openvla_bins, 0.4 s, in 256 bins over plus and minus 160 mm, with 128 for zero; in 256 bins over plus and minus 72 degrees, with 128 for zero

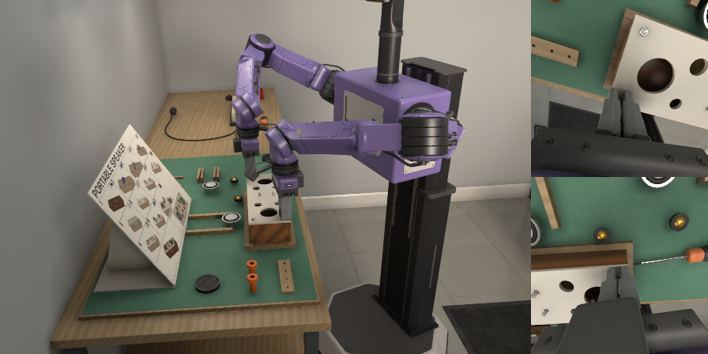R -46 -13 1429, 3 89 45, -17 -44 88, 7. L 51 95 1205, 4 89 45, -18 -44 88, 7. Base. Camera 732, -4 -89 -45

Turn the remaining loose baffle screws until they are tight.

128 128 128 128 128 128 49 128 128 129 128 128 128 50 128 128 128
